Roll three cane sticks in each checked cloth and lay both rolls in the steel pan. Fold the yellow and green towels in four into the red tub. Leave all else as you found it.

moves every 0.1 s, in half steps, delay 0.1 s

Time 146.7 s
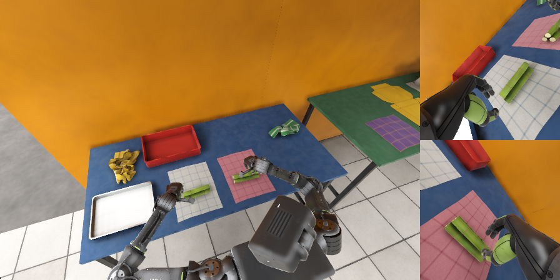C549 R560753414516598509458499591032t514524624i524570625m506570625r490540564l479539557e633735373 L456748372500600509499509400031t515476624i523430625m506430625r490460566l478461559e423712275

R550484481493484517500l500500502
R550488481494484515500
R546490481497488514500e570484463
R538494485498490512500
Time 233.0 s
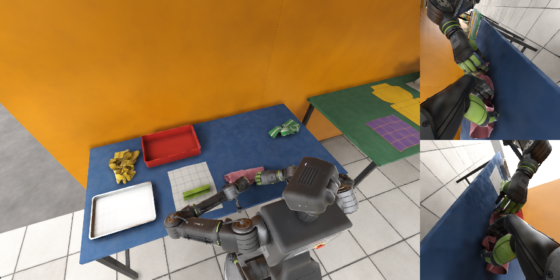C549 R578773405487590542402495481036t515521624i521572625m504572625r488573621l472575609e679748387 L539773397484586548408506460037t515479624i521427626m504428625r488427621l472425609e459731326

R514484492486510497500 L493486480491494495500
R511482500486514499500 L490486487488490493500
R511482504485516501500 L490484492486486492500
R512482507487518501500 L490482492484486492500
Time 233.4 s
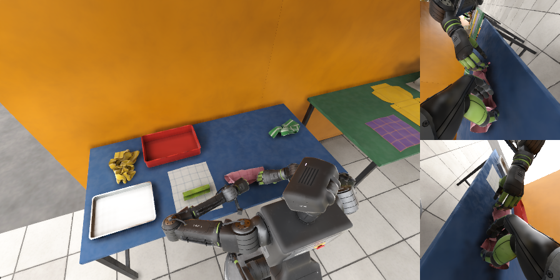C549 R580770403491593535401494488036t515521624i521572625m504572625r488573621l472575609e680747388 L538770393486589543411507456036t515479624i521427626m504428625r488427621l472425609e458729324

R512482507487518499500 L488480493484486492500
R511482504486516499500 L488480493486486492500
R510478506487516499500 L488480493486486492500
R512478509487516499500 L487480495484486492500
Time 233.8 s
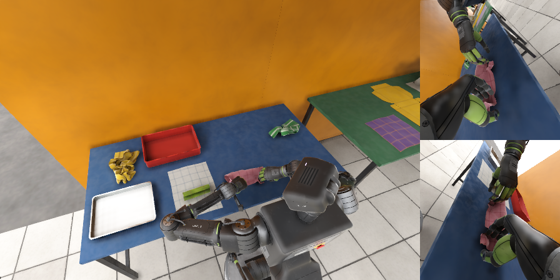C549 R583766404495597524400494503036t515521624i521572625m504572625r488573621l472575609e680745390 L535766391488595529417507444036t515479624i521427626m504428625r488427621l472425609e457725324

R512478509486516499500 L485478494484486492500
R513476510486518499500 L485476494486488492500
R513474511487518499500 L484476496486488492500
R513476511487516499500 L483476495484486492500
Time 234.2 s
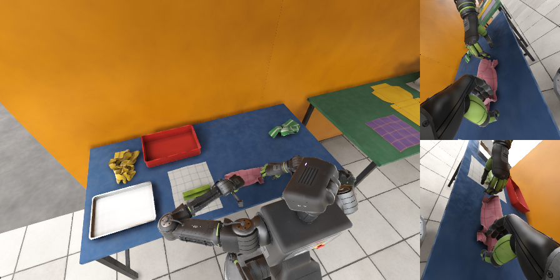C549 R585762406498599516401495515036t515521624i521572625m504572625r488573621l472575609e680743392 L532762389491598519423505437036t515479624i521427626m504428625r488427621l472425609e456722323

R512474513487516501500 L483474495484486492500
R511472515487516501500 L483474495486486492500
R511474515487516499500 L484476496488488493500
R508478512490512498500 L486478497490490494500
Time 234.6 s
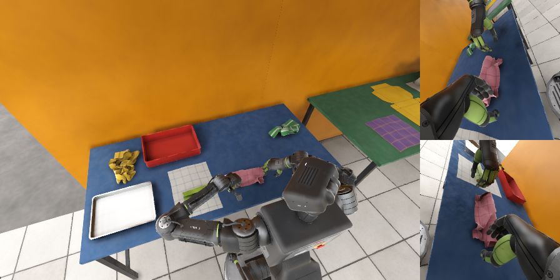C549 R588757409499600506404497528036t515521624i521572625m504572625r488573621l472575609e680741394 L529757388497600507430503428036t515479624i521427626m504428625r488427621l472425609e454718322

R505484508494508500500 L490484498491492495500e497484497
R504488506496506500500 L492488499494494498500
L496492499
L501496498500500500500
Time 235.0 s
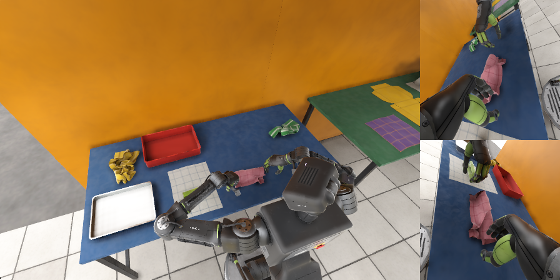C549 R589753411500600500406499535036t515521624i521572625m504572625r488573621l472575609e679739395 L526753387500600500435500424036t515479624i521427626m504428625r488427621l472425609e454715321

R503498499 L501498498
hold
hold
B500505500
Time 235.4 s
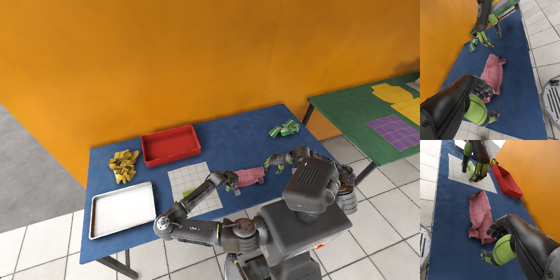C549 R590753411500600500406500535036t515521624i521572625m504572625r488573621l472575609e679739395 L526753387500600500435500424036t515479624i521427626m504428625r488427621l472425609e453715320

B499514500
B498525500
B497535501
R491496495 B497544501
